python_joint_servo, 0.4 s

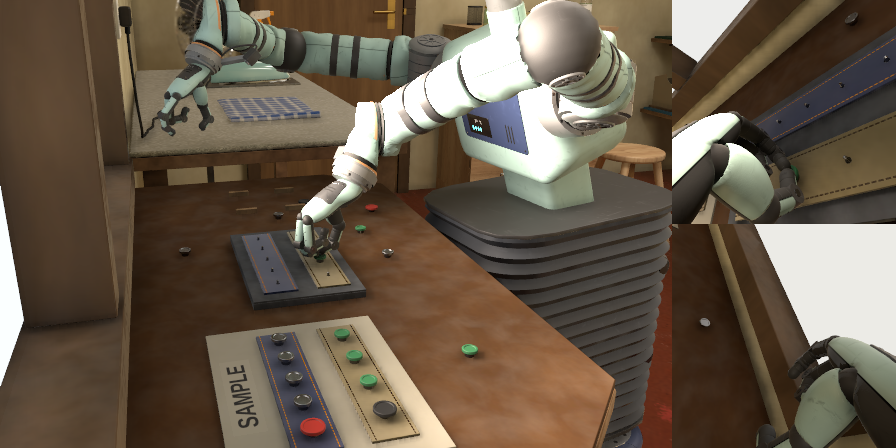R joints 100 58 -57 86 100 -84 52, 679 -135 165, 0 0 -100, 91 42 0, 34, tips 12 8 93, 13 71 94, 6 36 62. L joints 121 65 -109 120 79 -79 130, 570 172 34, 0 0 -100, -97 -26 0, 0, tips 15 -33 90, 16 -45 91, 6 -36 59. Torso joints 101. Base. Camera 926 990 406, -40 -85 -34, -91 42 0
right.servo_j([1.753, 1.008, -1.001, 1.503, 1.740, -1.465, 0.902])
right.gripper.move(0.034)
right.move_thumb(0.012, 0.008, 0.093)
right.move_index(0.013, 0.071, 0.094)
right.move_middle(0.006, 0.036, 0.062)
left.servo_j([2.120, 1.135, -1.907, 2.088, 1.379, -1.386, 2.264])
left.gripper.move(0.000)
left.move_thumb(0.015, -0.033, 0.090)
left.move_index(0.016, -0.045, 0.091)
left.move_middle(0.006, -0.036, 0.059)
torso.move(0.101)
base.move(0.000, 0.000, 0.000)

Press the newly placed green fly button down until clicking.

right.servo_j([1.753, 1.007, -1.002, 1.504, 1.739, -1.465, 0.903])
right.move_thumb(0.012, 0.007, 0.093)
right.move_index(0.012, 0.072, 0.094)
right.move_middle(0.006, 0.036, 0.063)
left.servo_j([2.142, 1.252, -1.907, 2.137, 1.396, -1.378, 2.190])
left.gripper.move(0.016)
left.move_thumb(0.014, -0.020, 0.091)
left.move_index(0.014, -0.059, 0.091)
left.move_middle(0.006, -0.037, 0.062)
